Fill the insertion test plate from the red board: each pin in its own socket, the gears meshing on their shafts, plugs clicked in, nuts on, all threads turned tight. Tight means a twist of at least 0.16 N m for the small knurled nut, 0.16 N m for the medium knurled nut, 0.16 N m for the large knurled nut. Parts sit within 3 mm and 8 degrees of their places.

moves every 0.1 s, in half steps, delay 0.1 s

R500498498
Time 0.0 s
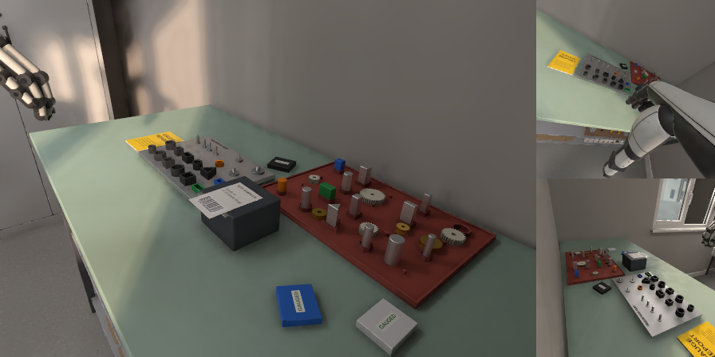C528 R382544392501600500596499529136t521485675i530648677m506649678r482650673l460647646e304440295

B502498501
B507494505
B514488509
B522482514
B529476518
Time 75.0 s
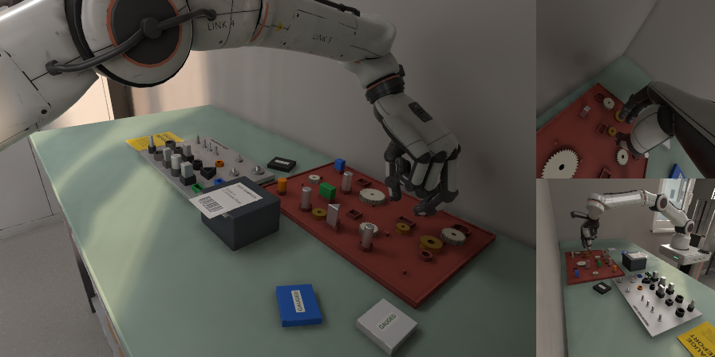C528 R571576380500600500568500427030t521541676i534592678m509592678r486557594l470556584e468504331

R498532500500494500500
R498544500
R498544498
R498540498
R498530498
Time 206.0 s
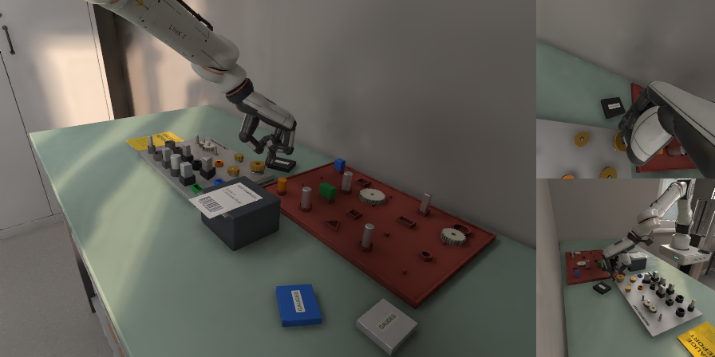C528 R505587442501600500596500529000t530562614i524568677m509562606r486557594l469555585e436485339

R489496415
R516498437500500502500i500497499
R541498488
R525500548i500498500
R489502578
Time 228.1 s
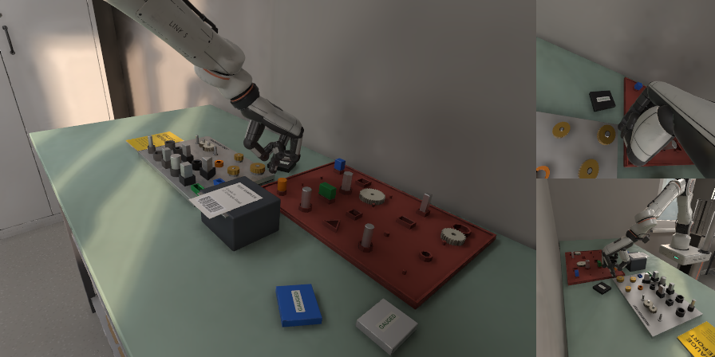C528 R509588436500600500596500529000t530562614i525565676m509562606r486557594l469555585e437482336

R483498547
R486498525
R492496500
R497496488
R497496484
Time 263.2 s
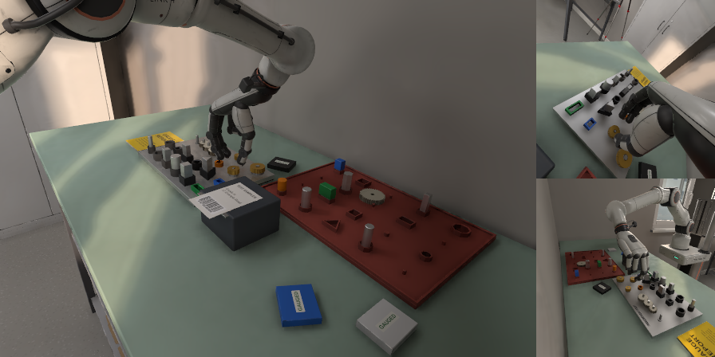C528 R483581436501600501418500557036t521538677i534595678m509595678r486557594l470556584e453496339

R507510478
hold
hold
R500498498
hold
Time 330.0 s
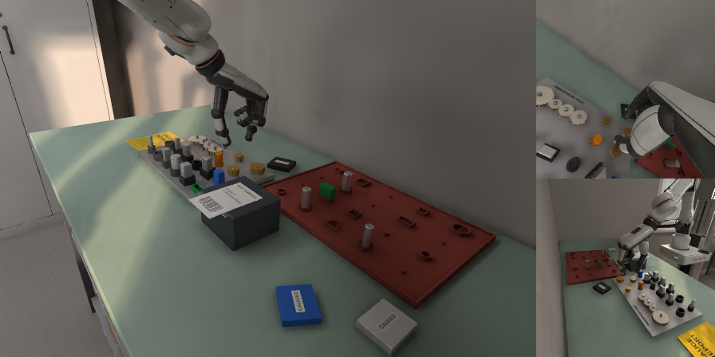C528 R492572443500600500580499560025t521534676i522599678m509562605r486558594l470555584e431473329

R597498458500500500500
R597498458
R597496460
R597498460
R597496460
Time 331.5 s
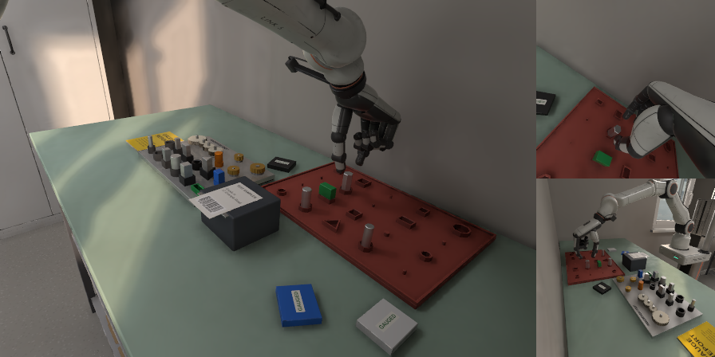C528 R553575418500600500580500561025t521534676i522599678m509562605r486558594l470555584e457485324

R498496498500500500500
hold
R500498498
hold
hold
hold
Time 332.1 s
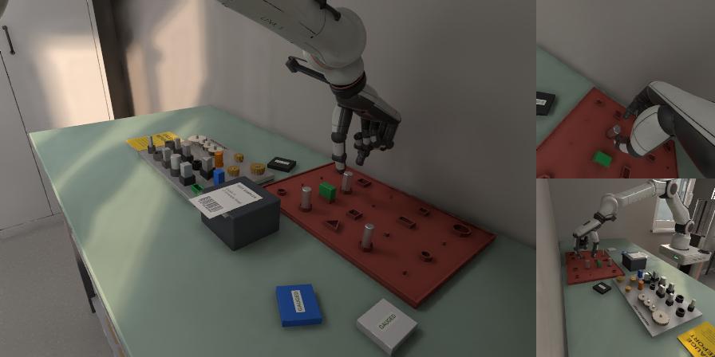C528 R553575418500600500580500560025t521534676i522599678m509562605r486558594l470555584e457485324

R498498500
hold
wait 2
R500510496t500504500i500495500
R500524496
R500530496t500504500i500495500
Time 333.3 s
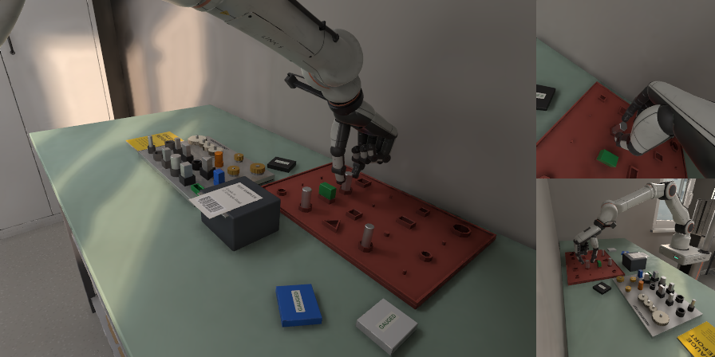C528 R553584418500600500580500560013t522541676i522589678m509562605r486558594l470555584e459487326

Rt499504500i500494500
Rt500504500i501494500
Rt500504500i500498499
Rt501504499i501494498m500500499r500500499
Rt501510497i502489496m500500496r500500496l500501497
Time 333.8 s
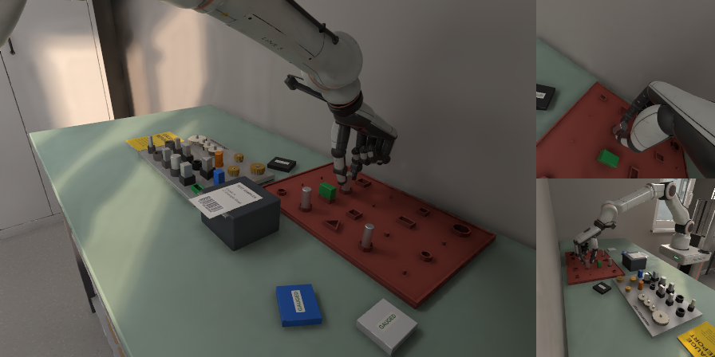C528 R553583418500600500580500560006t521545677i523583679m509562605r486558594l470555584e459487326

Rt501514496i502484495m500499495l501501496
R498496498t501514496i502485495m500500495r500500496l501501496
R498480498t501515496i502485495m500500495r500500496l501501497
R492464500m500500496r500500496l501501497
R474460504500494500500m500500496r500501496l500501497
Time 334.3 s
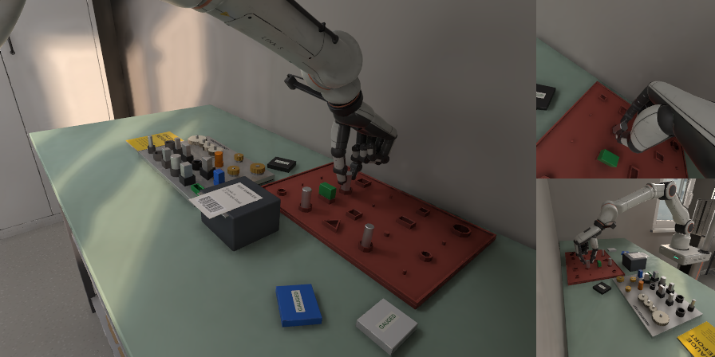C528 R553582418500600500580500560005t521546677i523582678m509562599r486558588l470557579e458487326

R451468511500488500500m500500496r500501496l500501497
R431478518500482500500m500500496r499501496l500501497
R414484525500478500500m500500496r499501496l500501497
R402486528500474502500m500501496l500501497
R396486528500474502500m500501497r500502498
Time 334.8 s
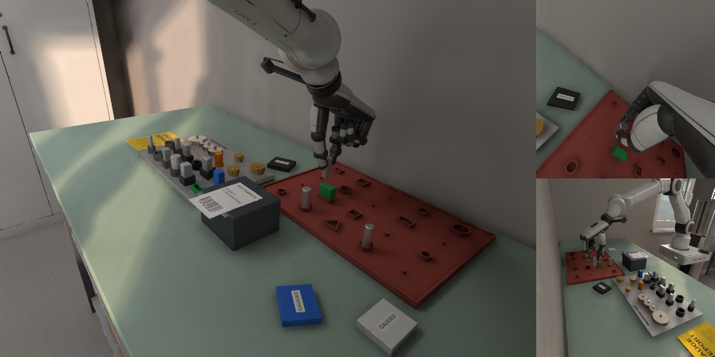C528 R535575423501600500570499572005t521546677i523582678m509563592r486559581l469559574e449477323

R396484528500474502500
R394486528500472502500
R394486528500472502500
R392486530500474504500
R394484530500474504500
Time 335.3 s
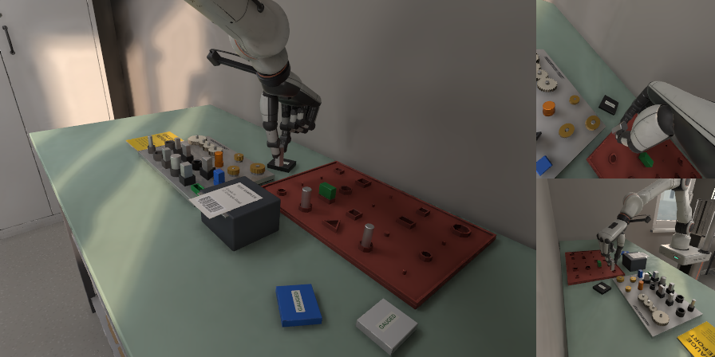C528 R507572431502600500549500587005t521546677i523582678m509564590r486560580l469559572e438471321

R394484530502472502500
R394486528502472502500
R394484528500472504500
R394486528500472504500
R394484530502474504500
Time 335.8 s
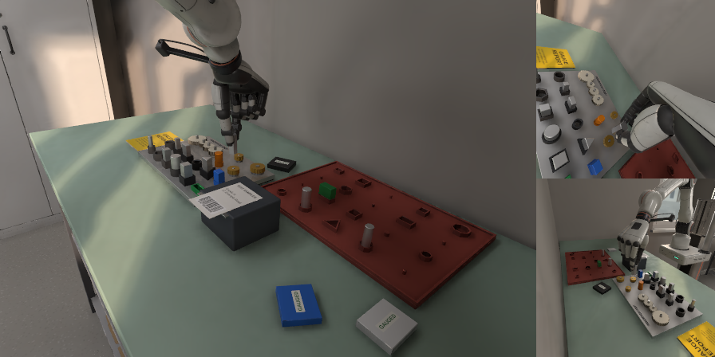C528 R478568440501600500525500597005t521546677i523582678m509564590r486560580l469559572e430468321

R394484530502474502500
R394484530500472502500
R398488528500472504500
R402488526500472504500t502515495m500501499r499501499
R415494521500472502500
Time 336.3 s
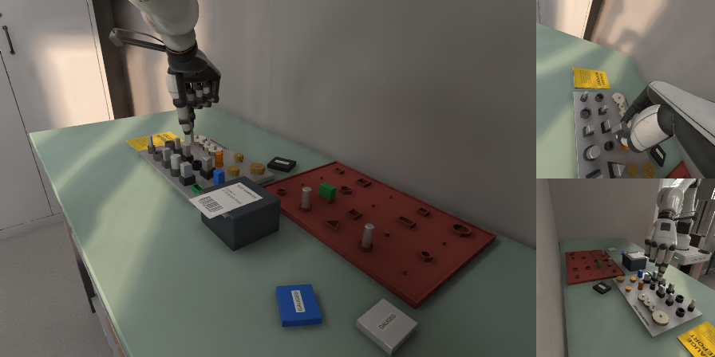C528 R450565448501600499500501600005t521546677i523582678m509564590r486560580l469559572e423468324

R431502518502474502500
R441520517502484504500
R449536513
R468542506
R486534501
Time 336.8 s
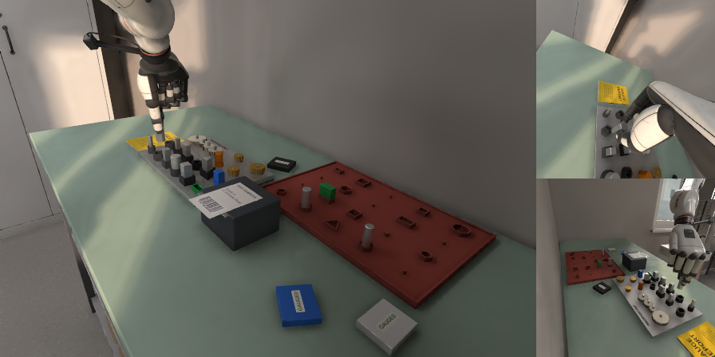C528 R433571453500600499485501599006t521546676i523582678m509565589r485561580l469559572e421471328

R498520498
R500506498
hold
hold
hold
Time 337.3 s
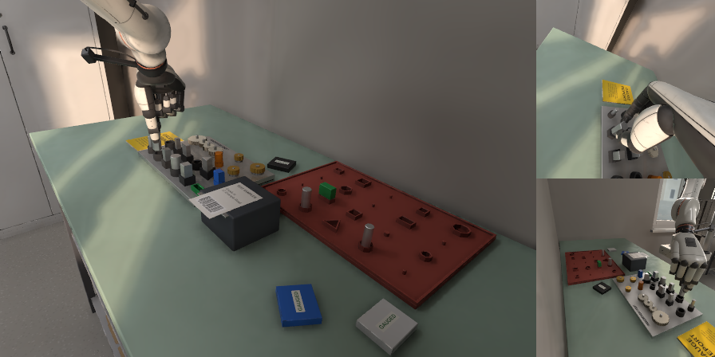C528 R432575454499600500485500599006t521546676i523582678m509565589r485561580l469559572e421471329

hold
R500496496
hold
hold
R500496498
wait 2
R502504498500502498500
R502508500502506498500
R500512500t503515496
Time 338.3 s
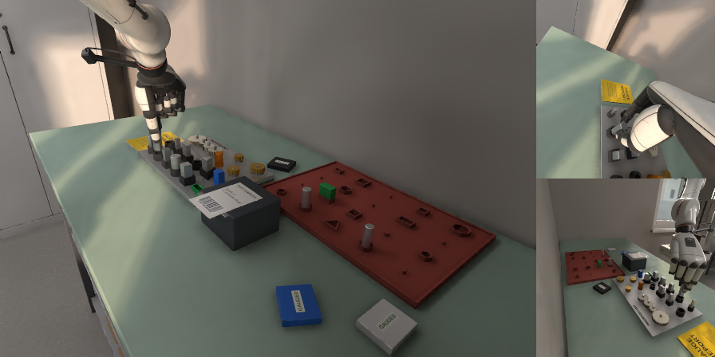C528 R433576454500600500487500599006t521546676i523582678m509565589r485561580l469559572e421471329

R500510498
R500514496
R500518496
R500518496
R500516496
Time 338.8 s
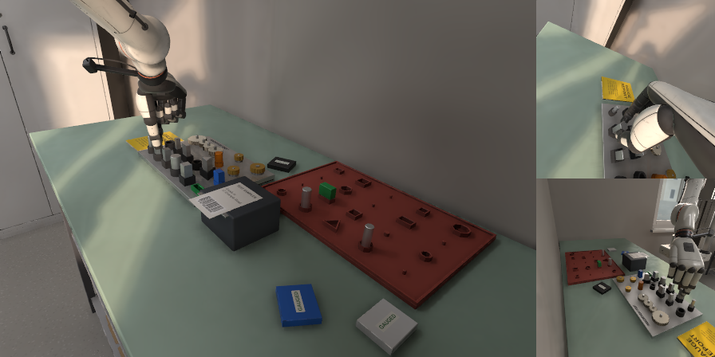C528 R433580454500600501488499599006t522546676i523582678m509565589r485561580l469559572e421472331

R500510496
R500504498
R500500498
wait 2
Rt501508498i501493498
Rt500499500i500499500
Ri500501500
Rt500499500i500501500
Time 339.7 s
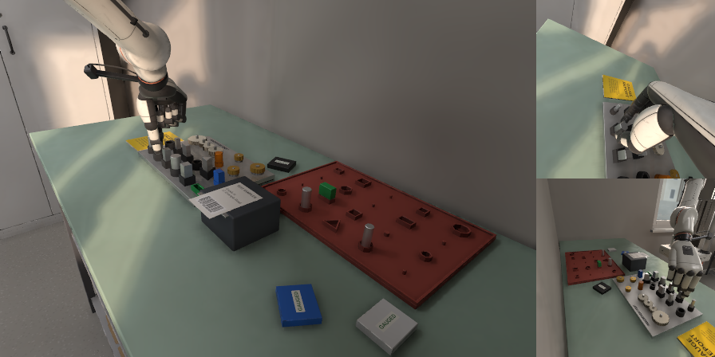C528 R433582454500600501488499599008t522544676i522583679m509565589r485561580l469559572e421473331

Rt500498500i500502500
Rt500497500i499503500
Rt500492500i499512499m500497505r500498505l501498504
Rt500491500i499513499m500499505l500498504
Rt500495500i500509500m500499510r501496506l501497508
Rt500499500i500503500m500500507r500498507l500499505
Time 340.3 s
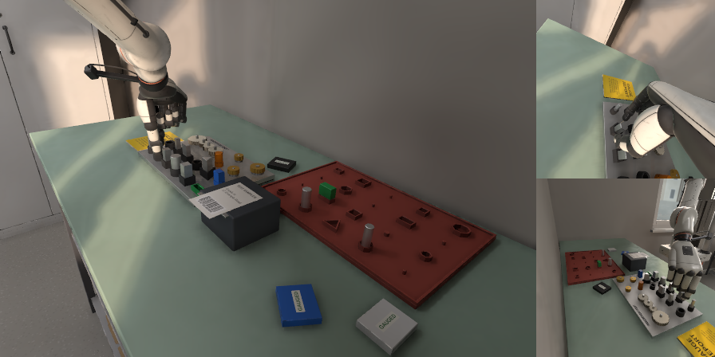C528 R433582454500600501488499599023t522535676i522596678m509563594r486559584l469557576e421473331

Rm500500504r500499506l500500504
Rm499500503r500501505l501500502
Rm499500503r500500503l501500502
Rm500500503r500500503l501500502
R500488496m500500503l500500502
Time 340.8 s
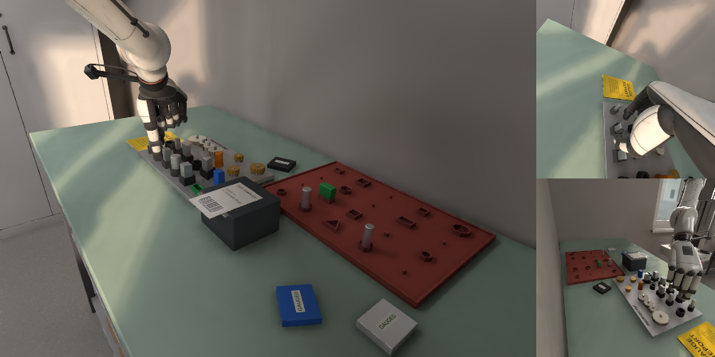C528 R433582454500600501488499599023t522536676i522598678m509562602r486557593l470556583e421473331

R500468496m500500503l500499502
R512452493
R531446484
R547454477498506500500m500500501l501500500
R556470473498516500500
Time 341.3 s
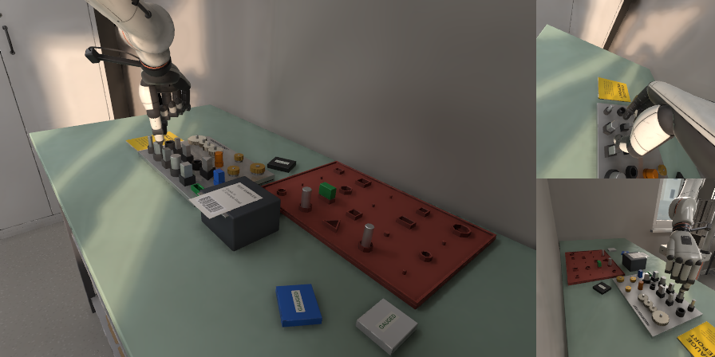C528 R439571451500600501490499599023t522536676i522598678m509562605r486557594l469555585e422469326

R564488470500524500500
R578496465500528500500
R593500459500530500500
R599502456498530500500
R601504454498528498500
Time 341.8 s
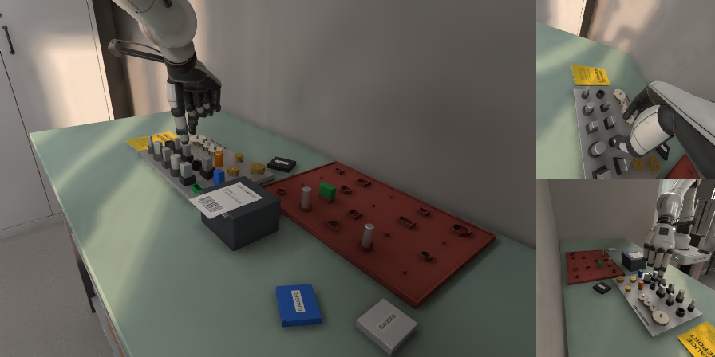C528 R458570443499600501513499599023t522536676i522598678m509561605r486557594l470555585e425467321

R601502454498528498500
R601502454500528498500
R605502454500530498500
R603502454498528498500
R603504454498528498500
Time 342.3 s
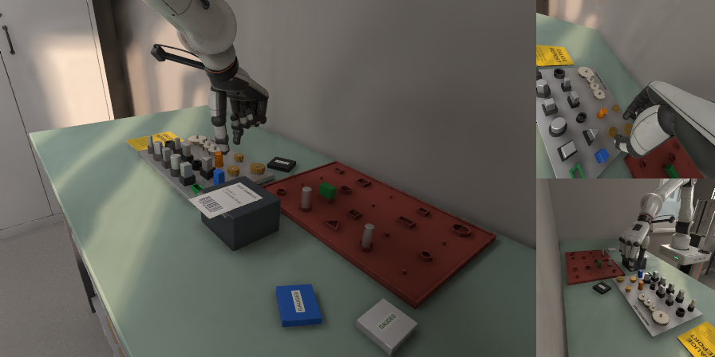C528 R489571430499600501541500591023t522536676i522598678m509561605r486557594l470555585e432466316

R603504452498528498500
R605502452498530498500
R603500454500530496500
R603504454500528496500
R599504456498526498500
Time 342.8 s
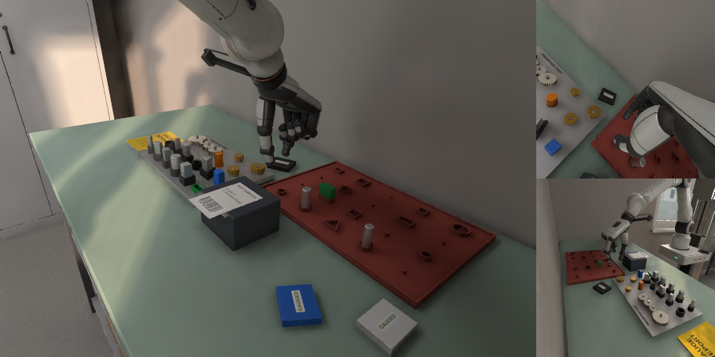C528 R516573418499600501564500577023t522536676i522598678m509561605r486557594l470555585e440468315

R595502458498526498500
R582502463498526498500
R564502472500524496500
R547508479498518496500
R535514482
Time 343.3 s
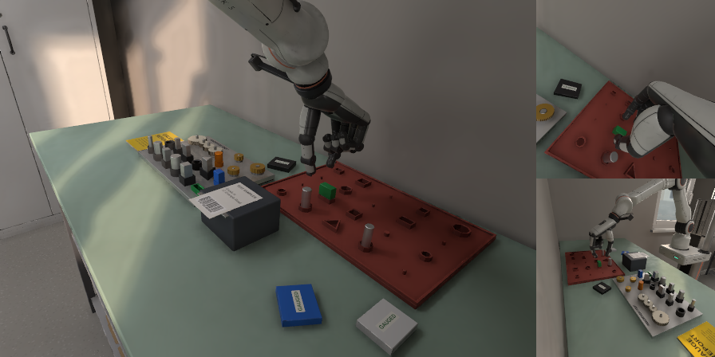C528 R535574409499600501578500562023t522536676i522598678m509561605r486557594l470555585e446471316

R523514487
R510506495
hold
hold
hold
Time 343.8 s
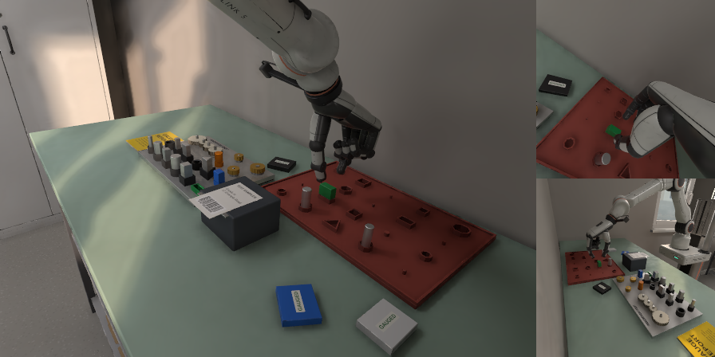C528 R540576408500600500580500561023t522536676i522598678m509561605r486557594l470555585e448473317

hold
hold
R498498500
hold
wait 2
R498514498t500504500i500497500
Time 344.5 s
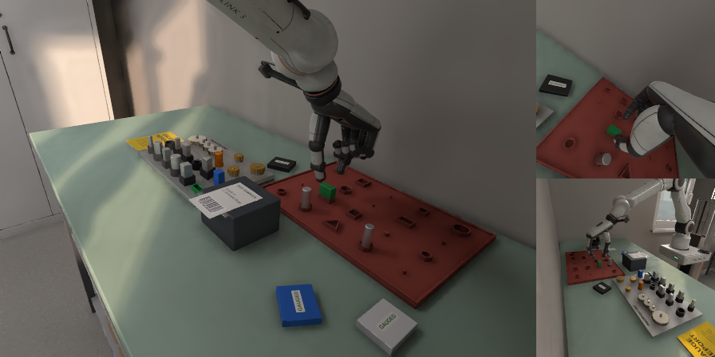C528 R540576408500600500580500561023t522536676i522598678m509561605r486557594l470555585e448473317

R496528498
R496534498t499504500i499497500
R498528498502500500500t499503500i499496500
R500526498t500503500
R500524498t500503500i500496500
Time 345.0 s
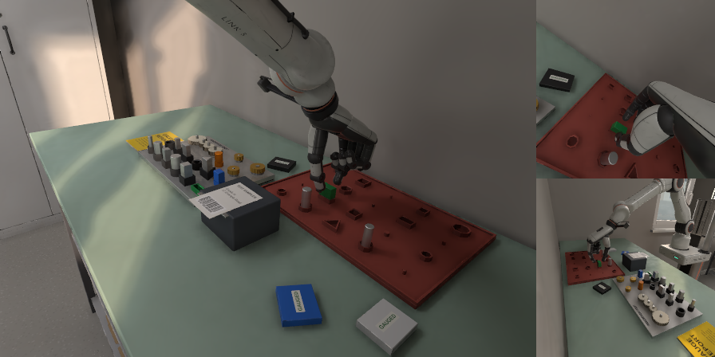C528 R539584408500600500579500561015t521541676i521593678m509561605r486557594l470555585e450475319

R498514498t500503500i500495500
Rt500503500
Rt500503500i501495500
Rt500503500i501495500
R500498498t500503500i501495500
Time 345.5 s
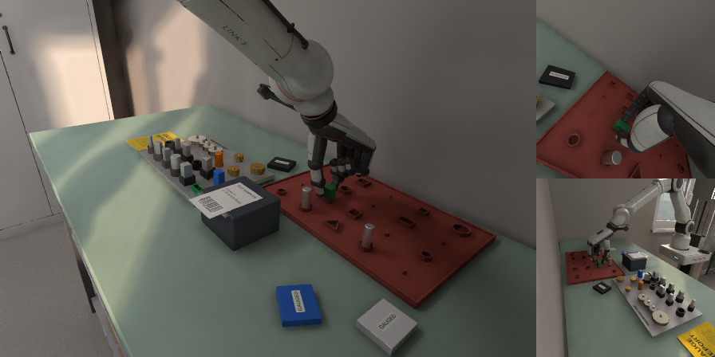C528 R539586408500600500580500561007t522546676i522587678m509562605r486557594l470555585e450476319

Rt500503500i500495500
Rt500504500i500495500
Rt500503499i500496499r500500499
R500496498t501512496i502488495m500500496r500501496l500500497
R500480498t502521492i504479491m500499495r500500496l501500496
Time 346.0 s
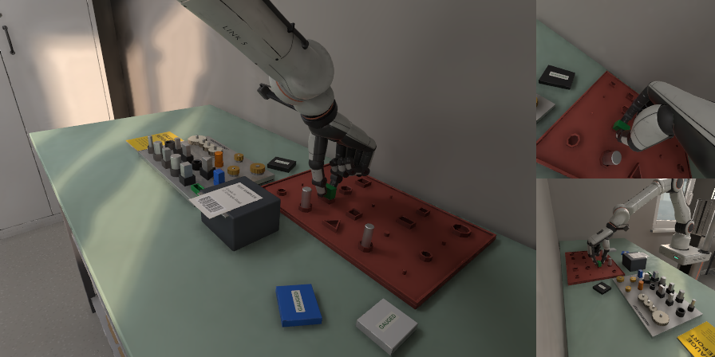C528 R539586408500600500580500561002t522548676i523582678m509562605r486557593l470556584e451476319

R500460498t502524492i504478491m500500495r500500496l501501496
R498436498m500500495r500500496l501501496
R494426498m500500496r500500496
R480430499m500500496r500501496l500501497
R466444500500502502500m500500496r500501496l500501497
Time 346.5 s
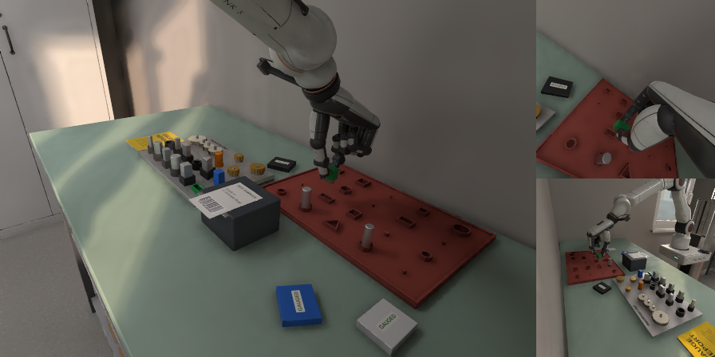C528 R539573408501600501580499560001t521549676i523581677m509562597r486557587l470557578e447472316

R466468500498512502500m500500496r500501496l500501497
R474486498498522500500m500500496r499501496l500501497
R482496499500530500500m500500496l500501497
R484496499500534500500m500501497r499502498l500501498
R484496499498536500500
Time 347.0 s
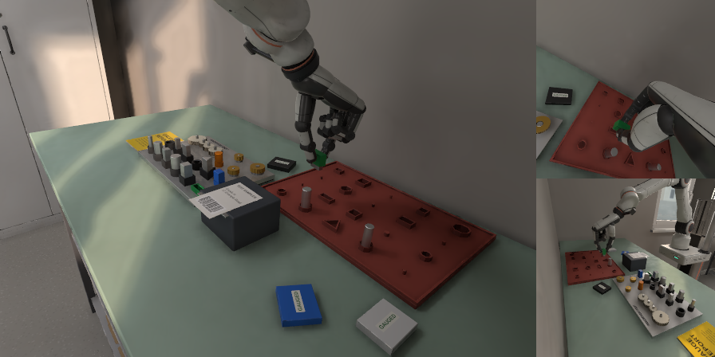C528 R531566408500600501591500542001t521549676i523581677m509563590r486559581l469559573e440468315

R482498499498536500500m500502498r500502499
R480498499498536500500
R480498499498534500500
R478500499498536500500
R478502499498536500500
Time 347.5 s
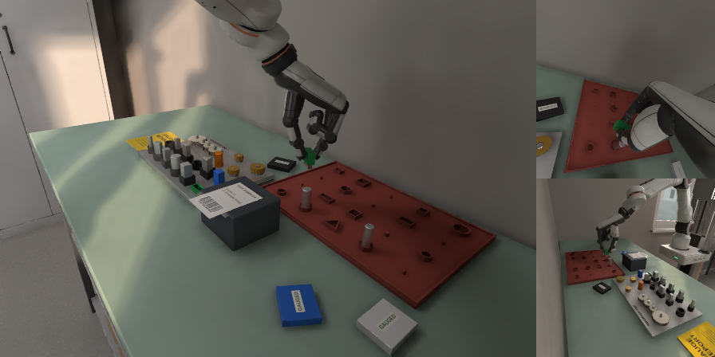C528 R526566408500600501600500510002t521549676i523581677m509565589r486561580l469559572e437469319

R476502499498536500500
R472502500498536500500
R470504498498536500500
R470504498498534502500
R470504498498536502500
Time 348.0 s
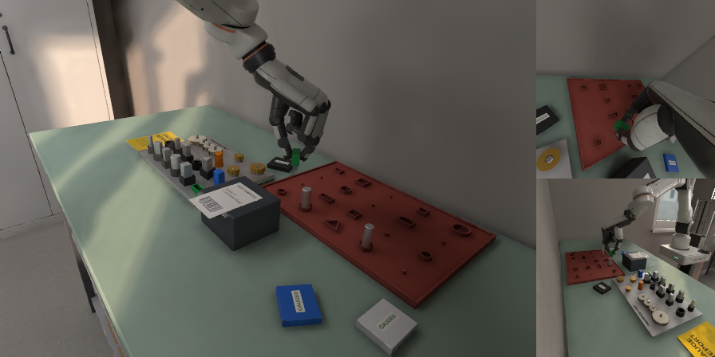C528 R518567409500600501597500476002t521549676i523581677m509565589r486561580l469559572e436472325

R470506498498536500500
R470504500498536500500
R470504498498536502500
R470504498498536502500
R470506498498536502500
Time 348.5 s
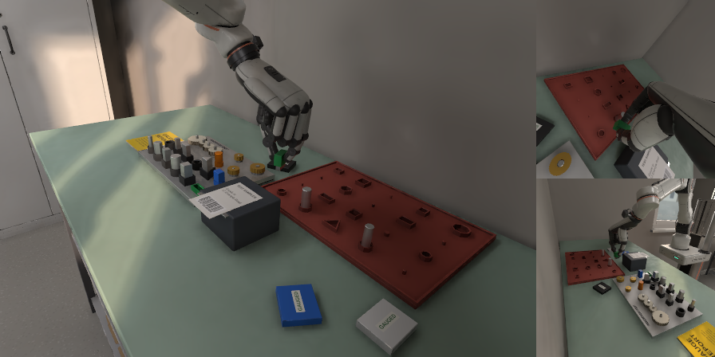C528 R511568409501600501584500445002t521549676i523581677m509565589r486561580l469559572e435478333

R470504498498536502500
R472504498498536502500
R470504498500536502500
R470506498500536500500
R470504498498536502500
